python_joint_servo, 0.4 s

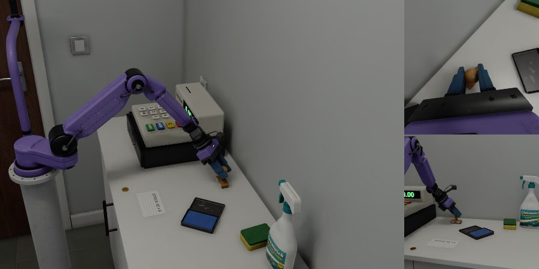R joints 38 -43 49 91 -76 28 -70, 641 -144 935, 50 -42 -76, -64 -77 0, 30. Camera 144 -1255 1816, 29 81 -51, 95 -32 4
arm.servo_j([0.672, -0.742, 0.862, 1.593, -1.323, 0.488, -1.218])
arm.gripper.move(0.030)

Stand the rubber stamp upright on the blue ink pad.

arm.servo_j([0.713, -0.733, 0.732, 1.695, -1.330, 0.405, -1.332])
arm.gripper.move(0.000)
